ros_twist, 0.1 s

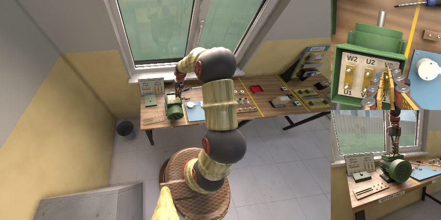R 631 12 203, -1 0 -100, 23 -97 -1, 6. Camera 46 184 950, 51 -6 -86, -11 -99 0

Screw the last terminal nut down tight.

twist: {linear: {x: 0.000, y: 0.000, z: 0.000}, angular: {x: 0.00, y: 0.00, z: 0.00}}
gripper: {position: 0.000}
